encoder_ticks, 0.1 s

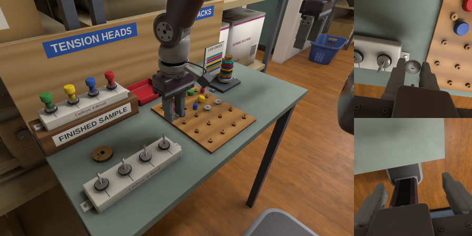R joints -6 7 18 128 0 27 6, 331 -159 211, 0 0 -100, 0 -100 0, 94. L joints 20 35 27 91 1 27 -22, 437 324 99, 0 -1 -100, -2 -100 1, 27. Torso joints 831. Base. Camera 87 637 454, 58 -53 -62, -67 -74 1
1979,2125,2257,3502,2049,2356,2116,94,2275,2443,2357,3086,2059,2358,1801,27,831,0,0,2048

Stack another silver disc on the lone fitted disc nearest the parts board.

1978,2125,2257,3502,2048,2357,2118,94,2359,2454,2342,3062,2046,2385,1729,20,831,0,0,2048
